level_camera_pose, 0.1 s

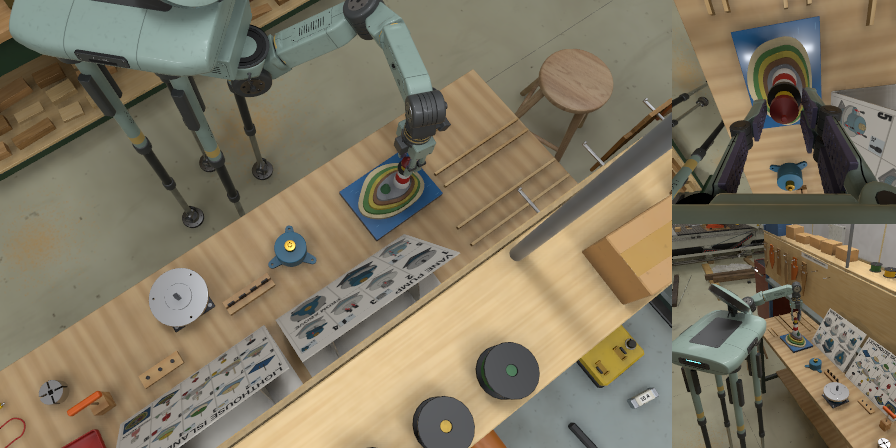R 192 1202 569, 0 100 0, 46 0 -89, 37. Base. Camera 1412, 1 95 32, 100 -1 0
R548800392500600500546500411037 B500500500

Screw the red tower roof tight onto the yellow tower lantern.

R548801392500600500583500444037
